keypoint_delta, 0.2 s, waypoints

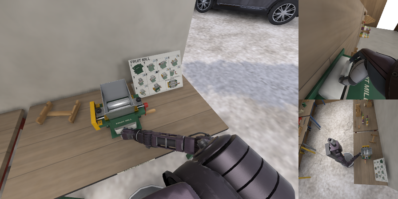R -139 702 350, -28 57 77, -94 0 -35, 30, tips 13 9 104, 12 66 105, 5 38 53, -9 36 47, -19 35 43. Base. Head -36 49. Camera 757, 0 76 65, 100 0 0

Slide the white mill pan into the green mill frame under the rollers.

R500500501504500501496500498t500496500i500503500m500500500r500500500l500500500 B500500500 E500500
